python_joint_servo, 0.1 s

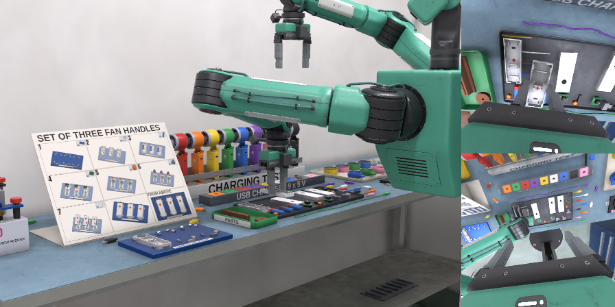R joints 123 10 -87 77 -59 105 -108, 536 35 1236, 0 0 -100, 0 -100 0, 110. L joints 99 34 -109 112 92 -74 73, 515 119 863, 0 0 -100, -6 -100 0, 37. Torso joints 565. Base. Camera -766 1495 1255, 73 -67 -15, -68 -73 0
right.servo_j([2.151, 0.170, -1.526, 1.337, -1.035, 1.824, -1.891])
right.gripper.move(0.110)
left.servo_j([1.735, 0.600, -1.908, 1.961, 1.602, -1.292, 1.275])
left.gripper.move(0.037)
torso.move(0.565)
base.move(0.000, 0.000, 0.000)

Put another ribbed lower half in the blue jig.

right.servo_j([2.151, 0.169, -1.527, 1.336, -1.035, 1.825, -1.891])
left.servo_j([1.750, 0.736, -1.931, 2.021, 1.588, -1.298, 1.206])
left.gripper.move(0.033)
